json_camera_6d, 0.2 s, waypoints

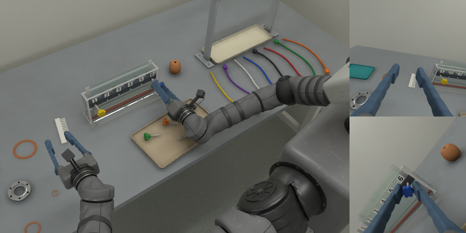R -60 -115 1414, -58 -65 50, 55 14 82, 24. L -336 74 1102, -57 -53 63, 82 -42 39, 42. Camera 1118, 5 -63 -77
{"right": {"position": [-0.060, -0.115, 1.414], "rotation": [0.601, -0.749, -0.277, 0.552, 0.139, 0.822], "gripper": 0.024}, "left": {"position": [-0.336, 0.074, 1.102], "rotation": [-0.054, -0.738, -0.673, 0.818, -0.419, 0.394], "gripper": 0.042}}

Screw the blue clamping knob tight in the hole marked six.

{"right": {"position": [-0.061, -0.114, 1.414], "rotation": [0.539, -0.761, -0.361, 0.613, 0.060, 0.788], "gripper": 0.019}, "left": {"position": [-0.336, 0.074, 1.102], "rotation": [-0.055, -0.738, -0.673, 0.818, -0.420, 0.394], "gripper": 0.042}}
